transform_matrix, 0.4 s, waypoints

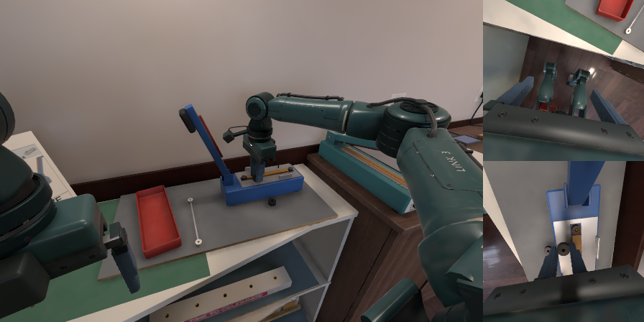R 538 -338 98, 2 1 -100, 100 -9 1, 23. L 296 60 203, 0 0 -100, 0 -100 0, 110. Base. Camera 108 -44 451, 75 -42 -51, -49 -87 0
right matrix: 0.085 0.996 0.015 0.538 0.996 -0.085 0.008 -0.338 0.009 0.014 -1.000 0.098; gripper: 0.023
left matrix: 1.000 0.000 0.000 0.296 0.000 -1.000 -0.001 0.060 0.000 0.001 -1.000 0.203; gripper: 0.110
base: 0.000 0.000 0.000

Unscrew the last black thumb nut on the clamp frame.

right matrix: -0.770 0.638 0.016 0.538 0.638 0.770 0.008 -0.338 -0.007 0.017 -1.000 0.099; gripper: 0.018
left matrix: 1.000 0.000 0.000 0.296 0.000 -1.000 0.000 0.060 0.000 0.000 -1.000 0.202
